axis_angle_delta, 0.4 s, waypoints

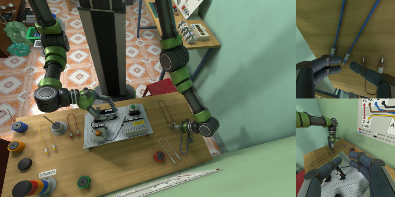R 480 61 245, 39 85 -34, 91 -42 0, 16, tips 0 -17 145, 12 16 146, -12 16 147. L 484 466 20, -33 21 -92, -5 -98 -21, 16, tips 0 17 130, 12 -16 131, -12 -16 131. Base. Camera 733 119 801, -49 16 -86, 9 99 13

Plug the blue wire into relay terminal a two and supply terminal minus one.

right position: 0.0 0.0 0.0; gripper: 1.6; thumb: 0.0 0.0 0.0; index: 0.0 0.0 0.0; middle: 0.0 0.0 0.0
left position: 0.1 0.0 -1.7; rotation: -0.17 0.07 0.98 0.4; gripper: 1.6; thumb: 0.0 0.0 0.1; index: 0.0 0.0 0.0; middle: 0.0 -0.1 0.0
base: 0.0 0.0 0.0
